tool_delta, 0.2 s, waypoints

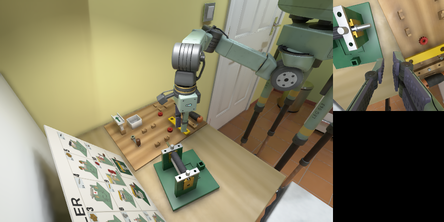R 53 393 414, 1 100 1, -21 -1 98, 15. Base. Camera 532, -1 62 78, 100 1 0

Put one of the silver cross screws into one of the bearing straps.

R489552511500499507500 B500500500
